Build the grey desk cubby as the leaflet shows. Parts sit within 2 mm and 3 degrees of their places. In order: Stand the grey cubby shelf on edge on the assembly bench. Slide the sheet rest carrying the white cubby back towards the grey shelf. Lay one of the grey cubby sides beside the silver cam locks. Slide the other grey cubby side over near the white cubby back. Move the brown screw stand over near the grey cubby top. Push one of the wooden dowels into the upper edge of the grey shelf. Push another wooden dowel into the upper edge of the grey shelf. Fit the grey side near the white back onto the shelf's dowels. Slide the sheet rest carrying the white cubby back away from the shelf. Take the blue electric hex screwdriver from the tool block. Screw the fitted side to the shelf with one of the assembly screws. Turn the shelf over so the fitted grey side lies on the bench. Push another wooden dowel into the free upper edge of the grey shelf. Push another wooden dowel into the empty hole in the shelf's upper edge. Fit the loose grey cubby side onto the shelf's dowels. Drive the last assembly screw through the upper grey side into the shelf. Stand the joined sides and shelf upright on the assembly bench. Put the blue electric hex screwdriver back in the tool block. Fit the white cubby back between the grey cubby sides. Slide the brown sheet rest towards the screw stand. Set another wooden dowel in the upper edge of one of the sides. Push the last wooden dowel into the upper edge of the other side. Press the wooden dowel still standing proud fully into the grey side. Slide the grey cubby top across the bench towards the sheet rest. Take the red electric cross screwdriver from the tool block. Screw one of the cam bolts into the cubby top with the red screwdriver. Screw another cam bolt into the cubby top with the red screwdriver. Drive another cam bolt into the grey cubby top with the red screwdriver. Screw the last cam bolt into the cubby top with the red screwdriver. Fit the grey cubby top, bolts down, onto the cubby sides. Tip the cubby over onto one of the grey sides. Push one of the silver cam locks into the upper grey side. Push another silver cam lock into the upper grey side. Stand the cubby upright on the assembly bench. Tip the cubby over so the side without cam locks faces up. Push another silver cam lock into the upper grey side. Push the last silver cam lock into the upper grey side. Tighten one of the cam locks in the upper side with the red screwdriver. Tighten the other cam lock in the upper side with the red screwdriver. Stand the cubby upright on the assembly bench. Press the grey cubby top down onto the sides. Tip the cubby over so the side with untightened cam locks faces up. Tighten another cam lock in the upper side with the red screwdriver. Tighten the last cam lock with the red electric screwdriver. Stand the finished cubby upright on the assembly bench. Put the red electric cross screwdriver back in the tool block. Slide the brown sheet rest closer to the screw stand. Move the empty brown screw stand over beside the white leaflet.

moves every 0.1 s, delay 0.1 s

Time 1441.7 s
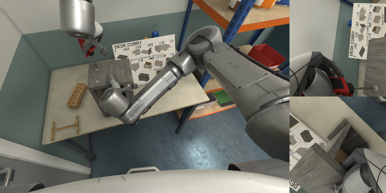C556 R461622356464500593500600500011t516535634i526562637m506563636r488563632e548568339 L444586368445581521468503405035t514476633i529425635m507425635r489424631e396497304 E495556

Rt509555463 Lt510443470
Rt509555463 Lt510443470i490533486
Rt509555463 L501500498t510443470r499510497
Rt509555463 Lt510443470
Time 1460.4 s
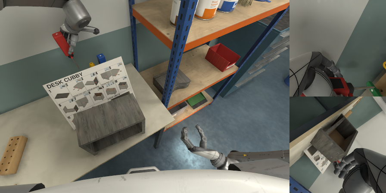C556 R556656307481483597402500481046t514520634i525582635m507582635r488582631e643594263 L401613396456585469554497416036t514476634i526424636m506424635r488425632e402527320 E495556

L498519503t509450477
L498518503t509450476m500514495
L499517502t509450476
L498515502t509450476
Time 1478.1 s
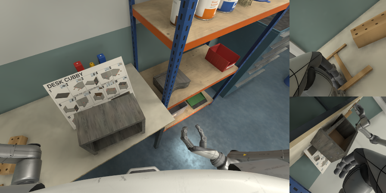C556 R556656308481483597402500481046t514520634i525582635m507582635r488582631e643595264 L369691249500600500588501548011t516466635i525439636m507440635r489444631e352569263 E495556

Lt499504500i500496500m500496500r500495500
Lt499507500i500491500m500491500r500490500
Lt499509499i500490500m500491500r500489500
Lm500493500r500488500
Lt500502499
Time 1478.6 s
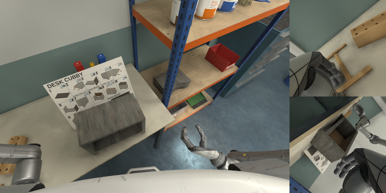C556 R556656308481483597402500481046t514520634i525582635m507582635r488582631e643595264 L369691249500600500588501548025t515472634i525431636m507431635r489435631e352569263 E495556

Lt500497500r500496500
Lt501496501
hold
hold
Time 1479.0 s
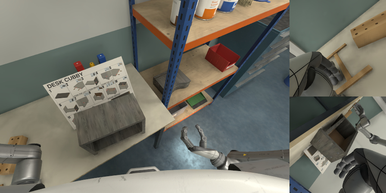C556 R556656308481483597402500481046t514520634i525582635m507582635r488582631e643595264 L369691249500600500588501548028t515472634i525428636m507428635r489428631e352569263 E495556

Lt500499500
Lt500499500
hold
Lt500498499
L501501500
hold
Lt500501500
Li499501500
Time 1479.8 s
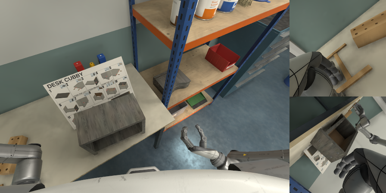C556 R556656308481483597402500481046t514520634i525582635m507582635r488582631e643595264 L370691249499600500588501548025t515469634i525428636m507428635r489428631e352569263 E495556

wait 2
L500496499
L500489499t500501501i500501500
L500483499
L500480499
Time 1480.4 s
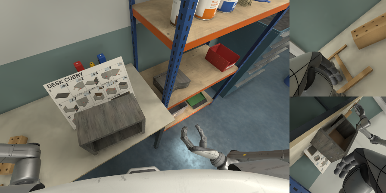C556 R556656308481483597402500481046t514520634i525582635m507582635r488582631e643595264 L370688249500600500588501548026t515471634i525429636m507428635r489428631e352567263 E495556

L502474498500502499500
L505467498499503499500
L514472497498508498500
L525485496496514497500e504501512
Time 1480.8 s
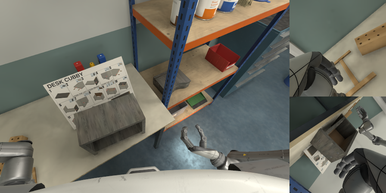C556 R556656308481483597402500481046t514520634i525582635m507582635r488582631e643595264 L371677249501600499589500545026t515471635i525429636m507428635r489428631e349558259 E495556

L533496495494518496500
L535500496494519496500
L535501495494518496500
L534502494494518496500
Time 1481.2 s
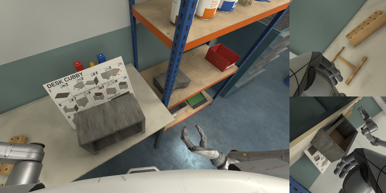C556 R556656308481483597402500481046t514520634i525582635m507582635r488582631e643594264 L384675247505599490598497521026t515471635i525429636m507428635r489428631e351562265 E495556

L534502494494519496500
L535501494494519496500
L535501495495519496500
L535501495494518496500
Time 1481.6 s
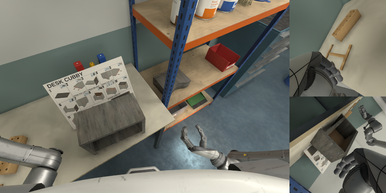C556 R556656308481483597402500481046t514520634i525582635m507582635r488582631e643594264 L399675245507598480600492495026t515471635i525429636m507428635r489428631e358573275 E495556

L535502495494518496500
L535501494494519496500e530529525
L534501494494519496500e532528525
L534501495494519496500e534527523
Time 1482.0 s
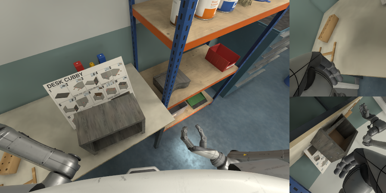C556 R556656308481483597402500481046t514520634i525582635m507582635r488582631e643595264 L413676243505595470594485469026t515471635i525429636m507428635r489428631e368586284 E495556

L535502495494518495500e535526520
L535502494494518495500e536524518
L535502494494519496500
L535501494494519496500
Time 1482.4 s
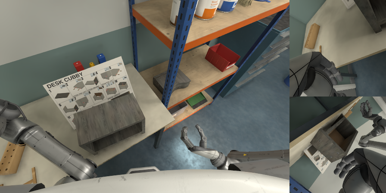C556 R556656308481483597402500481046t514520634i525582635m507582635r488582631e643594264 L427677240502592461582476447026t515471635i525429636m507428635r489428631e382597293 E495556

L535501494494518495500
L534501495494518495500
L534502495494519496500
L535502494495519496500e547512515
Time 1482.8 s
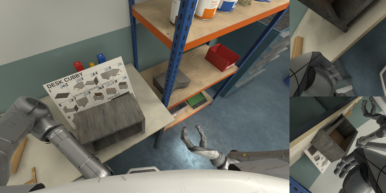C556 R556656308481483597402500481046t514520634i525582635m507582635r488582631e643595264 L441677238495588453563467430026t515471635i525429636m507428635r489428631e399606300 E495556

L535501494494518495500e555504519
L535501494494518495500e554501518
L534501494494518496500
L534501494494518496500e536504505
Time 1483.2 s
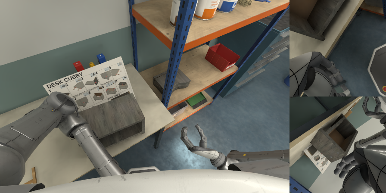C556 R556656308481483597402500481046t514520634i525582635m507582635r488582631e642594264 L456677236487585449541457419026t515471635i525429636m507428635r489428631e420609306 E495556

L531501494494517496500e528503502
L528501495495515496500e525501502
L522501496496512496500e522498502
L518501497497510497500e518498502
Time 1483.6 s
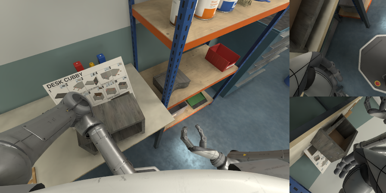C556 R556656308481483597402500481046t514520634i525582635m507582635r488582631e642594264 L468678234479582446519449416026t515471635i525429636m507428635r489428631e434610308 E495556

L510500497
L503499498500502499500
hold
L499500499
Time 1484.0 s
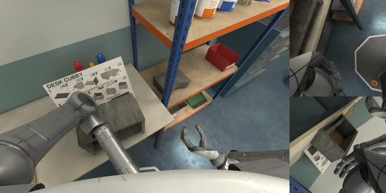C556 R556657308481483597402500481046t514520634i525582635m507582635r488582631e642595264 L472678234477581446512448416026t515471635i525429636m507428635r489428631e439610308 E495556

hold
R499499500
R496498503502499497500
R492497509504498493500
R487495516506497489500e498494517
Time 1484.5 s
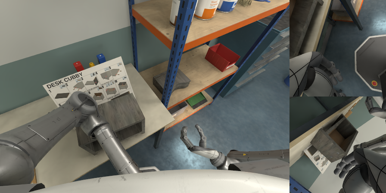C556 R555656308480482596402502480046t514520634i525582635m507582635r488582631e642594265 L472678234477581446512448416026t515471635i525429636m507428635r489428631e439610308 E495556

R483493521508496485500e497491524
R478491525510495481500e497488528
R474488528513493477500e496485532
R471484529516490474500e495481535
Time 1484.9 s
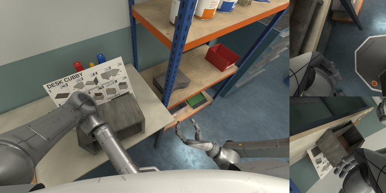C556 R549654316471476593406524477046t514520634i525582635m507582635r488582631e641592273 L472678234477581446512448416026t515471635i525429636m507428635r489428631e439610308 E495556

R469482528519487472500e494476538
R466479526521485469500e492472540
R465477523523482468500e491467541
R466475518525479467500e490463539
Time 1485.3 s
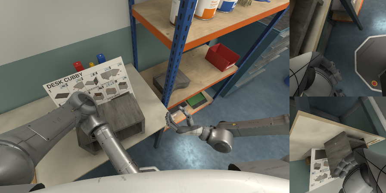C556 R535647328446469578428564475046t514520634i525582635m507582635r488582631e638583288 L472678234477581446512448416026t515471635i525429636m507428635r489428631e439610308 E495556

R469474512526477466500e489459537
R472473506527474466500e488456534
R476474499527471467500e487454531
R482474493527469469500e486451528
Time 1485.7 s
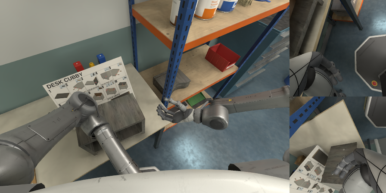C556 R521637332413480545473596489046t514520634i525582635m507582635r488582631e634567302 L472678233477581446512448416026t515471635i525429636m507428635r489428631e439610308 E495556

R488476489525468470500e486452523
R494478485523468472500e486454518
R499480482521468474500e487455515
R504481481518469476500e487459511
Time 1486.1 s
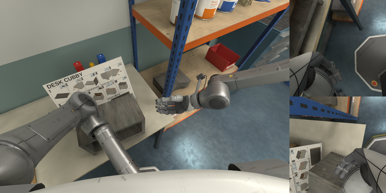C556 R516629327401513500513597523046t514520634i525582635m507582635r488582631e630548310 L472678233477581446512448416026t515471635i525429636m507428635r489428631e439610308 E495556

R507482481515471478500e488462508
R510484482512473481500
R511486484509477484500
R510489487507481487500
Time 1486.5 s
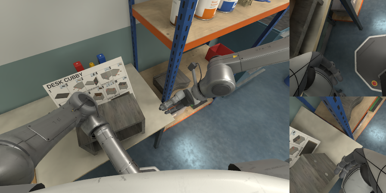C556 R520623318417546468526582552046t514520634i525582635m507582635r488582631e626532313 L472678233477581446512448416026t515471635i525429636m507428635r489428631e440611308 E495556

R508491490505485491500
R505494493503490494500
R502497496501495497500
hold
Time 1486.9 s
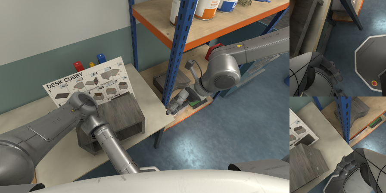C556 R525620314433560456524573563046t514520634i525582635m507582635r488582631e625525312 L472678233477581446512448416026t515471635i525429636m507428635r489428631e440610308 E495556

hold
hold
hold
B499502503
B497508512
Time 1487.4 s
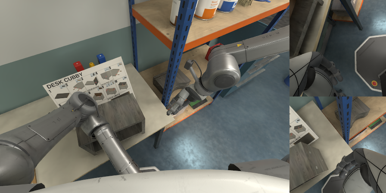C556 R525620314434561455524573564046t514520634i525582635m507582635r488582631e625525312 L472678233477581446512448416026t515471635i525429636m507428635r489428631e439610308 E495556

B493518527
B488528543
B483537556
R494498496 B480543566
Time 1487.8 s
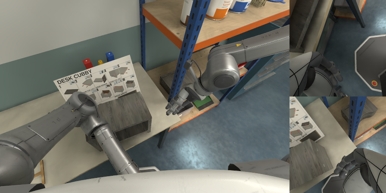C556 R524620313434560455523574564046t514520634i525582635m507582635r488582631e621525312 L470678233477581446512448416026t515471635i525429636m507428635r489428631e436610307 E495556

B478548573
L500499498500500500500 B477549576
B477548574
L501500499 B478545570
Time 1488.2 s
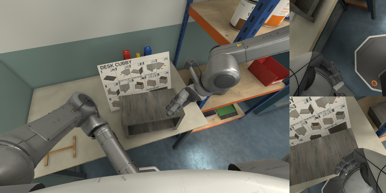C556 R526620313435561455524573564046t514520634i525582635m507582635r488582631e625525312 L472678233477581446512447416026t515471635i525429636m507428635r489428631e440611307 E495556

B481540562
B485533551
B490524537
B494514522
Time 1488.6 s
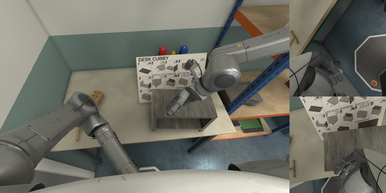C556 R526620314435561455524573564046t514520634i525582635m507582635r488582631e626525312 L473678233477581446512447416026t515471635i525429636m507428635r489428631e441611308 E495556

B500505510
B510499510
B522497519
B533497531
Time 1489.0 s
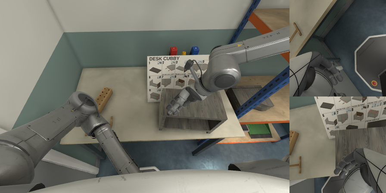C556 R526620314434561455524573564046t514520634i525582635m507582635r488582631e625525314 L472678234477581446512448416026t515471635i525429636m507428635r489428631e440610309 E495556

B542497540
B549496547
B552496550
B551496550
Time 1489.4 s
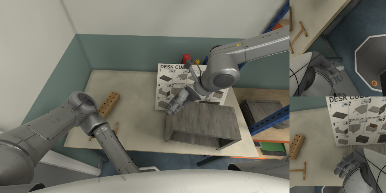C556 R525620314434560455524573564046t514520634i525582635m507582635r488582631e624525313 L472678234477581446512447416026t515471635i525429636m507428635r489428631e439610308 E495556

B547497546
B541497539
B532498530
B520498520
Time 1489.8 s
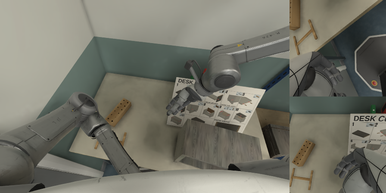C556 R525620313434560455524573564046t514520634i525582635m507582635r488582631e624525311 L472678232477581446512447416026t515471635i525429636m507428635r489428631e439611306 E495556

hold
hold
hold
hold
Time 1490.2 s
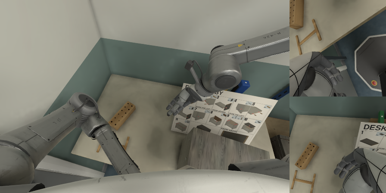C556 R526620312434560455524573564046t514520634i525582635m507582635r488582631e625525311 L472678232477581446512447416026t515471635i525429636m507428635r489428631e440611306 E495556

hold
hold
hold
hold
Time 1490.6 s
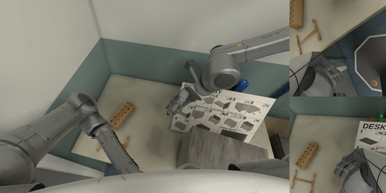C556 R525620314434560455524573564046t514520634i525582635m507582635r488582631e625525312 L472678233477581446512447416026t515471635i525429636m507428635r489428631e439610308 E495556

hold
hold
R498499500500499500500t500499500i500501500m500501500r500501500
R492500505502495499500t499496500i500504500m500504500r500505500
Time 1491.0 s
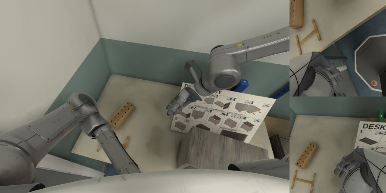C556 R526620314434560455524573564046t514520634i525582635m507582635r488582631e625525312 L472678233477581446512447416026t515471635i525429636m507428635r489428631e439611308 E495556

R485501509505490498500t499492500i500508500m500508500r500508500
R479501513507485497500t498490500i500510500m500510500r501510500
R476501514507483497500t498489500i500511500m500511500r501511500
R475501515508482497500t498490500i500510500m500510500r500510500
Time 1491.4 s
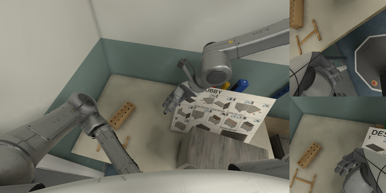C556 R521621317442564450517569570060t512513634i525589635m507589635r488590632e619525318 L472678233477581446512447416026t515471635i525429636m507428635r489428631e439610308 E495556

R475502515508482497500t499493500r500507500
R473503516508482497500e468500522
R471504517508482498500e466501521
R468506517509482498500
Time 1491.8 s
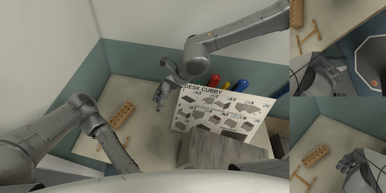C556 R512622323459572444500561579080t511503634i525599635m507599635r489600632e606525327 L472678233477581446512447416026t515471635i525429636m507428635r489428631e440610308 E495556

R466507517509482498500
R464509517509482498500
R464509518508483498500
R465509517508483498500
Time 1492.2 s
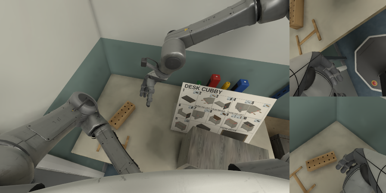C556 R499625331476580445479552583081t511502634i525599635m507599635r489600632e591528335 L472678233477581446512447416026t515471635i525429636m507428635r489428631e440610307 E495556

R465511517509482498500
R466514514509482499500
R468518512509483499500e462515509
R472526508510483498500
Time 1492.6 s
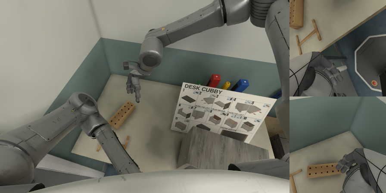C556 R485630338492586450459543580081t511502634i525599635m507599635r489600632e575533340 L472678233477581446512447416026t515471635i525429636m507428635r489428631e440610307 E495556

R475533505511483498500
R478540500512484499500
R481543498512484499500
R483546496512484498500
